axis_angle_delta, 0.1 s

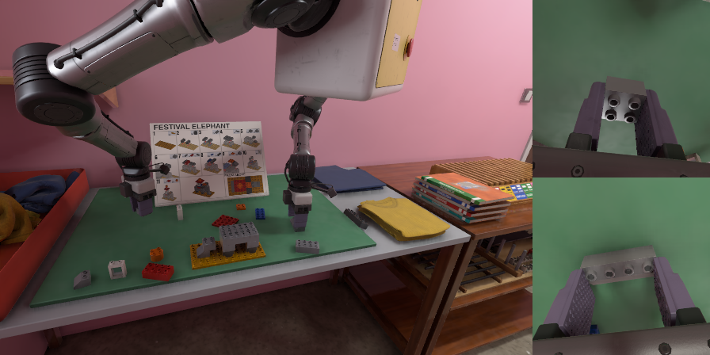R 126 -91 44, 0 0 -100, -70 71 0, 56. L 506 196 73, 1 0 -100, -100 6 -1, 31. Base. Camera -194 586 486, 51 -77 -38, -83 -56 4

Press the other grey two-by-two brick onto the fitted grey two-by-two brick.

right position: 0.0 0.0 -0.1; rotation: -0.46 -0.85 -0.24 0.1; gripper: 4.7
left position: -5.6 -0.4 1.2; rotation: 0.05 0.05 -1.00 7.5; gripper: 0.0
base: 0.0 0.0 0.0
